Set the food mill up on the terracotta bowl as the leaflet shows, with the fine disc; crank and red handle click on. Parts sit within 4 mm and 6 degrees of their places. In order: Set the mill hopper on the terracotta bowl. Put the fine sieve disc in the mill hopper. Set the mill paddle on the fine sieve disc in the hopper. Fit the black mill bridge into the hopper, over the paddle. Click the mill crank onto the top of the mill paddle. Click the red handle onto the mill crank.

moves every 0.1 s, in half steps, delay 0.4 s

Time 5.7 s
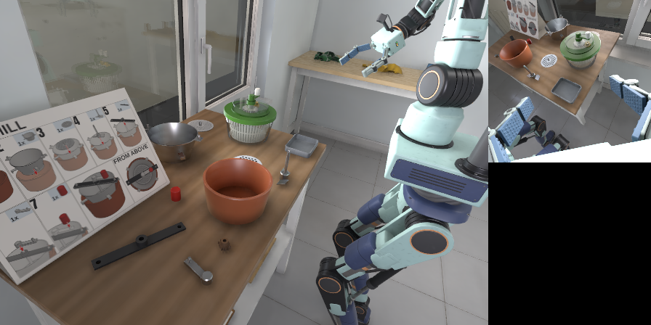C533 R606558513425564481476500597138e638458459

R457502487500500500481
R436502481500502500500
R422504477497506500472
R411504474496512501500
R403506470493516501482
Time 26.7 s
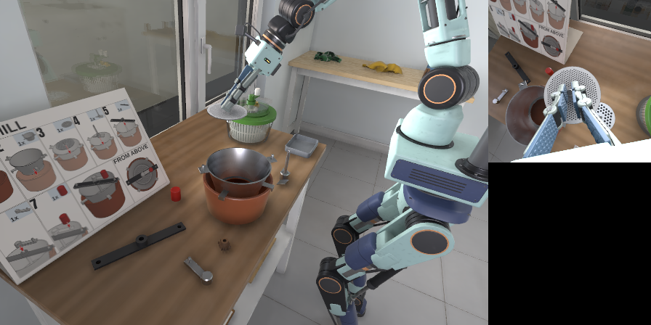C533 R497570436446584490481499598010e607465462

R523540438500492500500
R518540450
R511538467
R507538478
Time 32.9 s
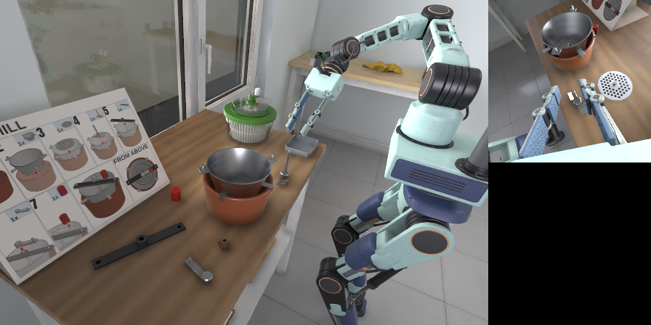C533 R550588446452569446426500567039e663518514

hold
hold
R499502498
R491518492
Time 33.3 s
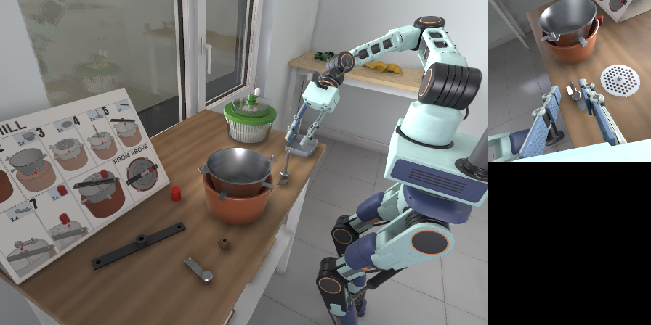C533 R551597446453569445424500565039e661524516

R482536489
R480546486
R483548483
R487544485
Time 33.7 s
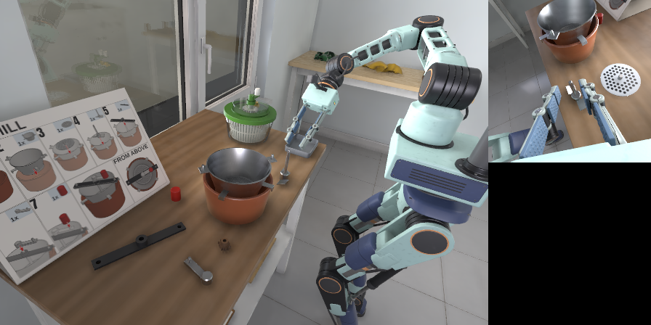C533 R551598446453569445424500565039e660523516

R489536491
R492526494
R496518495
hold
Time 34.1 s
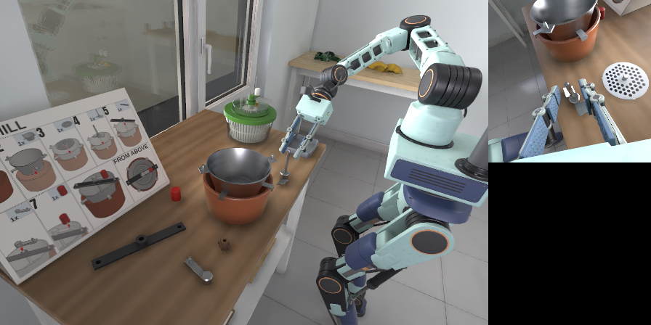C533 R547607443454569445424501565039e651524519

R500502500
hold
R500500500500500500461
hold
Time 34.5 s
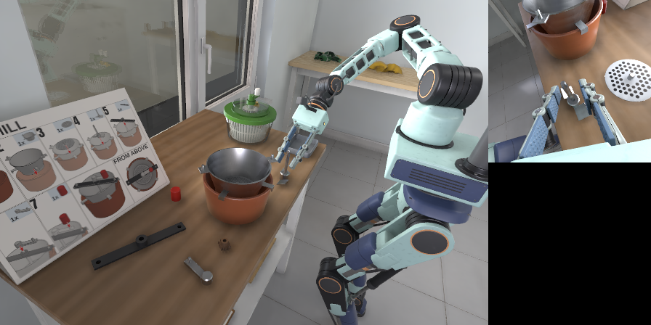C533 R545614441454569445424501565039e644525519

hold
hold
hold
hold
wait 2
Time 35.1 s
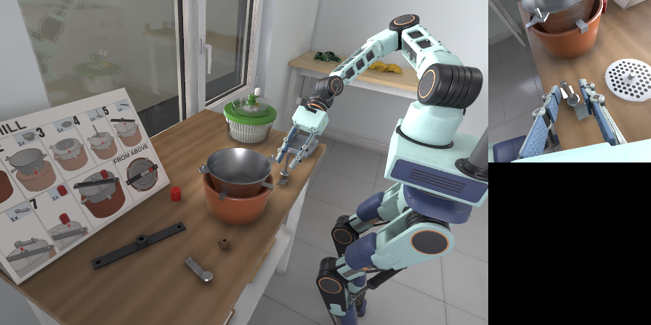C533 R545614441453569445424500565039e644525519

hold
hold
hold
hold
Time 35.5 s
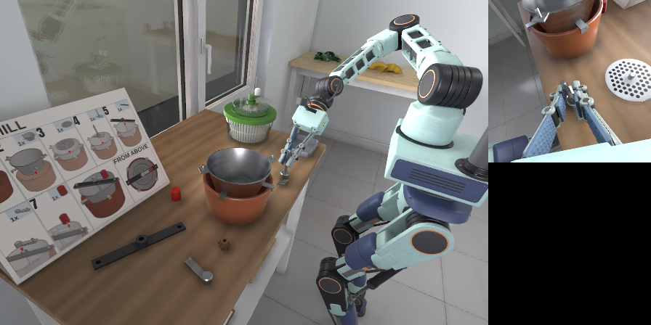C533 R545614441453569445424500565009e644525519

R500482500
R499464498
R499448498500502500500
R497432497500504500500
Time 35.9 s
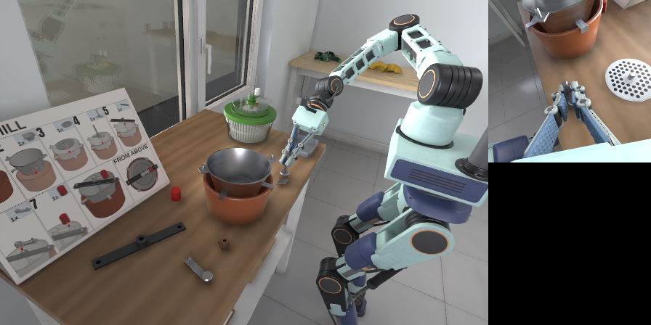C533 R545614441453569445424500565008e644525519

R495418494500506500500
R491408489498508501500
R486406483498508501500
R479404479498510501500
